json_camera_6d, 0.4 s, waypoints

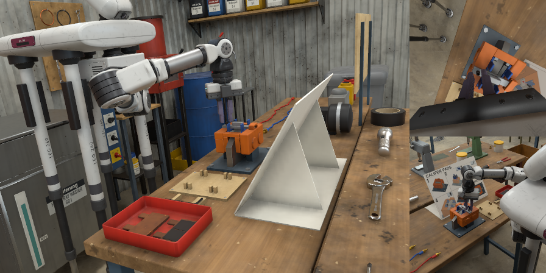R 70 -59 1105, 11 96 27, 98 -15 14, 17. Base. Camera 400, -11 -96 -28
{"arm": {"position": [0.070, -0.059, 1.105], "rotation": [-0.171, -0.253, 0.952, 0.980, -0.148, 0.136], "gripper": 0.017}, "base": [0.000, 0.000, 0.000]}

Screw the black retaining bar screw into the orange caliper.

{"arm": {"position": [0.071, -0.054, 1.106], "rotation": [-0.496, -0.187, 0.848, 0.862, -0.225, 0.454], "gripper": 0.017}, "base": [0.000, 0.000, 0.000]}
